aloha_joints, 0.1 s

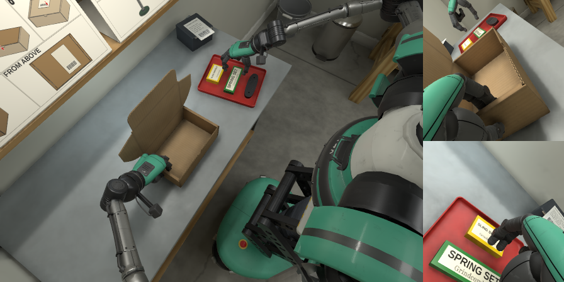R joints 83 74 -107 107 53 -33 40, 487 -304 74, 1 0 -100, 97 24 1, 56, tips 15 11 124, 24 82 125, 6 83 125, -10 40 66, -21 39 59. L joints 63 55 -84 82 127 -52 -86, 466 177 47, 2 -19 -98, -4 98 -19, 5, tips 15 -40 124, 24 -59 125, 6 -60 124, -10 -43 56, -22 -42 50. Torso joints 315. Base. Camera 227 320 814, 20 -38 -90, -83 -55 5
[1.094, 0.955, -1.460, 1.438, 2.217, -0.911, -1.496, 0.05, 0.015, -0.040, 0.124, 0.024, -0.059, 0.125, 0.006, -0.060, 0.124, -0.010, -0.043, 0.056, -0.022, -0.042, 0.050, 1.448, 1.293, -1.865, 1.873, 0.922, -0.571, 0.699, 0.59, 0.015, 0.011, 0.124, 0.024, 0.082, 0.125, 0.006, 0.083, 0.125, -0.010, 0.040, 0.066, -0.021, 0.039, 0.059, 0.315, 0.000, 0.000, 0.000]

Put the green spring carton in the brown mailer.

[1.094, 0.954, -1.459, 1.437, 2.218, -0.912, -1.497, 0.00, 0.017, -0.055, 0.118, 0.022, -0.050, 0.121, 0.006, -0.053, 0.121, -0.010, -0.043, 0.056, -0.022, -0.042, 0.050, 1.385, 1.257, -1.865, 1.821, 0.841, -0.527, 0.776, 0.60, 0.015, 0.010, 0.124, 0.024, 0.083, 0.125, 0.006, 0.083, 0.125, -0.010, 0.040, 0.065, -0.021, 0.039, 0.059, 0.315, 0.000, 0.000, 0.000]
